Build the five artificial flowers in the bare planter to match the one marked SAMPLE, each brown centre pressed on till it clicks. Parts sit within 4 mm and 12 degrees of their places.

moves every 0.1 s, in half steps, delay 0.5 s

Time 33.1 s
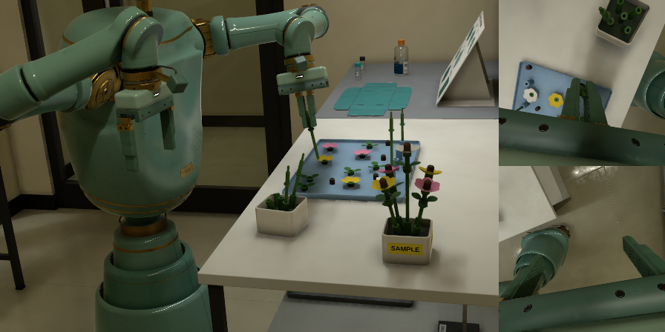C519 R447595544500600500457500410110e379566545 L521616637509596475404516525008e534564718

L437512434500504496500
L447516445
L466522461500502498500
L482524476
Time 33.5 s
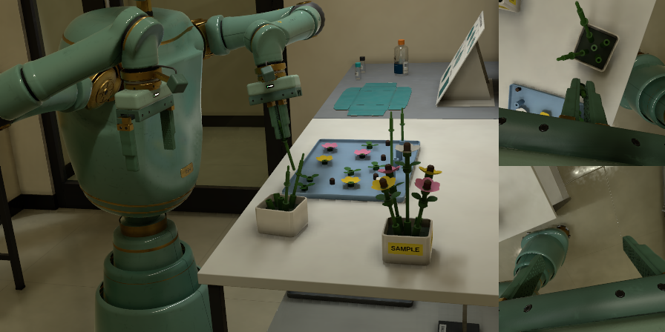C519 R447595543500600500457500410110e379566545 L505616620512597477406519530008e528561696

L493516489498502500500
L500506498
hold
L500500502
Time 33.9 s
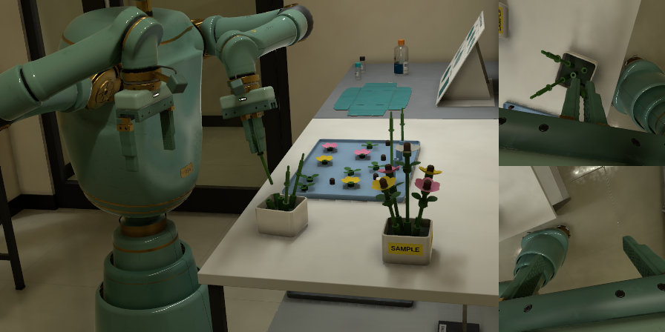C519 R447595543500600500457500410110e379566545 L492619607514596477408521532008e519562682

hold
hold
hold
hold
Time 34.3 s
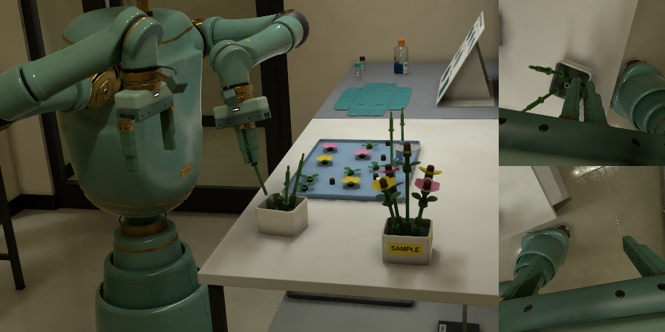C519 R447595543500600500457500410110e379566545 L491622605514596476408522533008e519564681

L500500502
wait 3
L500508502
L502514502
L504514502
L504510500
L502508500
L500508502
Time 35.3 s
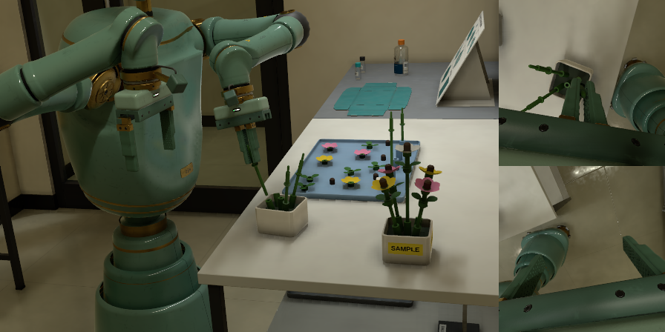C519 R447595543500600500457500410110e379566545 L491623605514596476408522533008e519564681

hold
hold
hold
L502510502
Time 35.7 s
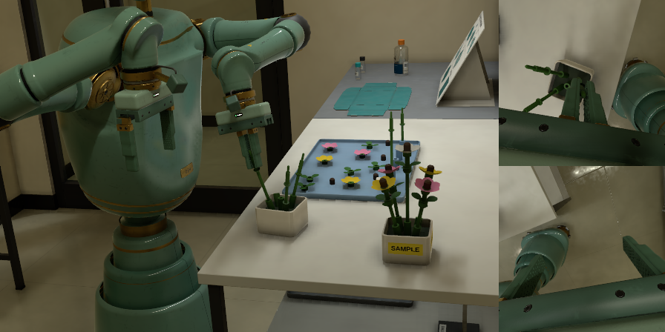C519 R447595543500600500457500410110e379566545 L492626605514596476408522533008e519566681

L506520503498500500500
L508524503
L506522503498500500500
L504514502
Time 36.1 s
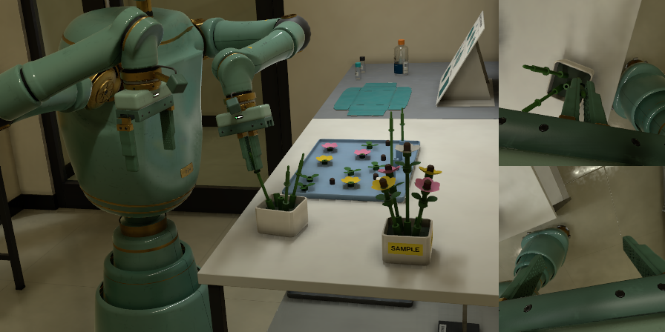C519 R447595543500600500457500410110e379566545 L492627605514596476408522533008e519567681

L502506502500500500518
hold
hold
hold
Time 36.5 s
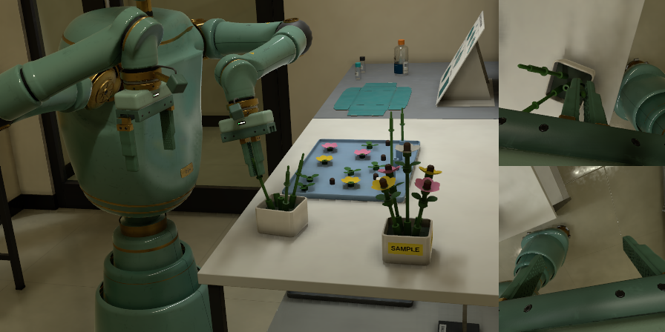C519 R447595543500600500457500410110e379566545 L493631606514596476408522533008e520569682

hold
hold
L494480499
L488462497
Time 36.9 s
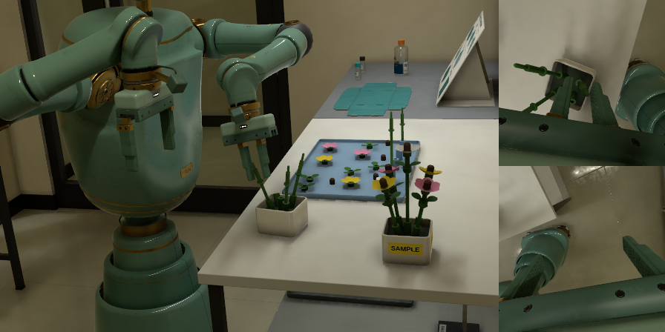C519 R447595543500600500457500410110e379566545 L494632606514596476408522533026e521571682

L486450497
L488448501e496472498
L506446522
L526448546498498502510
L549460568498496504500
L564472580498496504500
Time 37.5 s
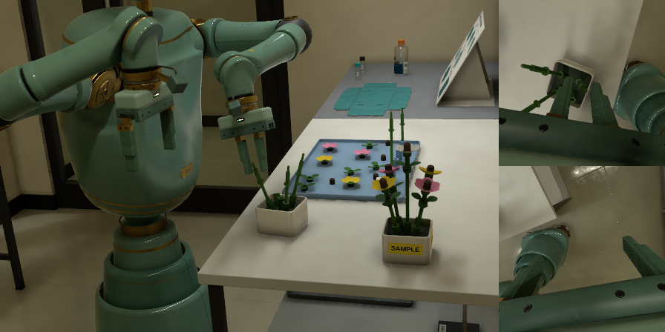C519 R447595543500600500457500410110e379566545 L492625605514596475408522533026e520566682

L572482586501496506500
L575490587501494506500
L573494588499494506500
L573496588498494504500
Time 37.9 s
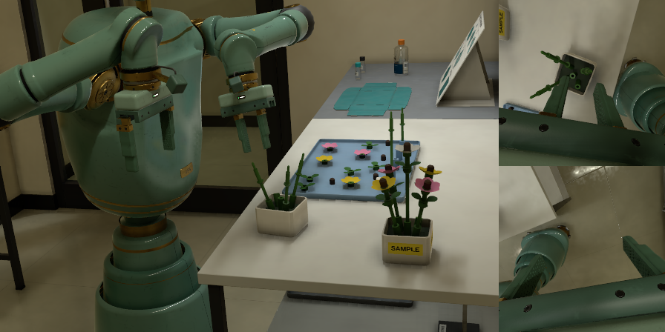C519 R447595543500600500457500410110e379566545 L495616612514596474408522532036e522561686

L575498587500494504500
L575500587501494506500
L575500587499494506500
L575502587499492506500
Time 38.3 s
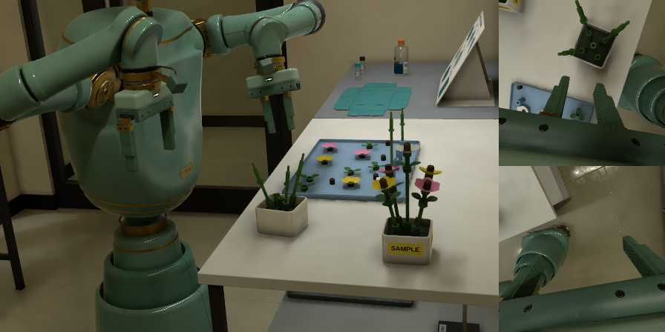C519 R447595543500600500457500410110e379566545 L512612631510596473406518528036e533561713

L572504586499492506500
L572504584498494504500
L572504584498494504500
L574504585499494506500
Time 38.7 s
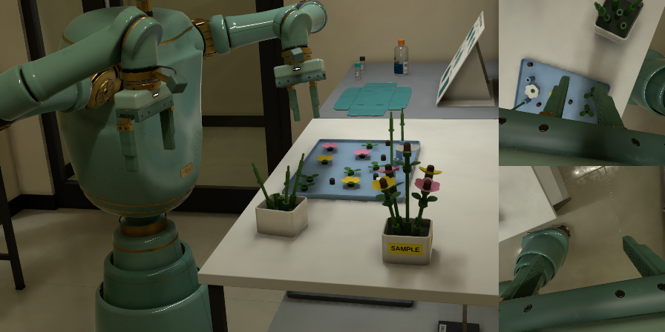C519 R447595543500600500457500410110e379566545 L528612650508596473404514524036e534565736

L574506583499492506500
L574508583498492504500
L572510584498494504500
L574510585498494504500
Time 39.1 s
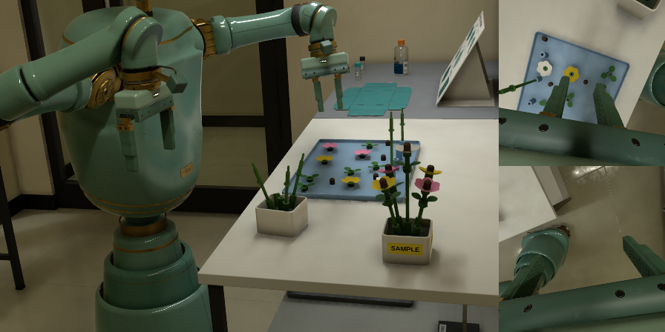C519 R447595543500600500457500410110e379566545 L542613666505596471403511519036e532568751

L574510585498494504500
L574512583496494504500
L572514582496494504500
L572516580498494502500
